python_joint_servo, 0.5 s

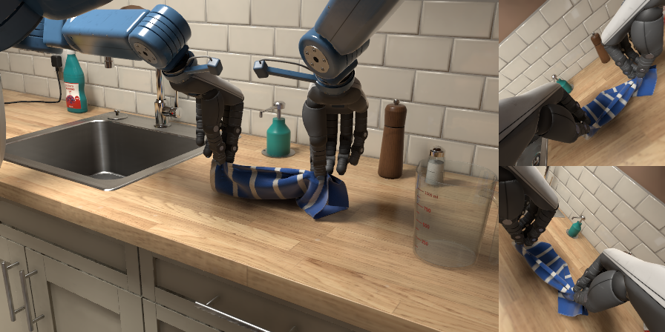R joints -43 117 19 123 55 -26 54, 637 -360 1008, 2 0 -100, 92 38 2, 0, tips 21 56 177, 31 73 179, 6 72 177, -18 70 173, -39 73 155. L joints 77 9 -91 113 38 -99 98, 593 -162 1008, 3 -1 -100, -100 3 -3, 0, tips 23 -62 177, 32 -77 180, 7 -72 179, -18 -70 173, -39 -73 155. Torso joints 450. Camera -228 -779 1347, 78 52 -33, 56 -83 0
right.servo_j([-0.747, 2.043, 0.326, 2.155, 0.965, -0.455, 0.941])
right.gripper.move(0.000)
right.move_thumb(0.021, 0.056, 0.177)
right.move_index(0.031, 0.073, 0.179)
right.move_middle(0.006, 0.072, 0.177)
right.move_ring(-0.018, 0.070, 0.173)
right.move_little(-0.039, 0.073, 0.155)
left.servo_j([1.342, 0.166, -1.583, 1.979, 0.669, -1.730, 1.715])
left.gripper.move(0.000)
left.move_thumb(0.023, -0.062, 0.177)
left.move_index(0.032, -0.077, 0.180)
left.move_middle(0.007, -0.072, 0.179)
left.move_ring(-0.018, -0.070, 0.173)
left.move_little(-0.039, -0.073, 0.155)
torso.move(0.450)

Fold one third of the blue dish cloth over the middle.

right.servo_j([-0.804, 1.887, 0.306, 2.238, 0.774, -0.516, 0.973])
right.move_thumb(0.027, 0.098, 0.157)
right.move_index(0.027, 0.048, 0.168)
right.move_middle(0.007, 0.062, 0.172)
left.servo_j([1.269, 0.122, -1.665, 2.022, 0.594, -1.771, 1.813])
left.move_thumb(0.026, -0.100, 0.157)
left.move_index(0.027, -0.049, 0.168)
left.move_middle(0.007, -0.058, 0.172)
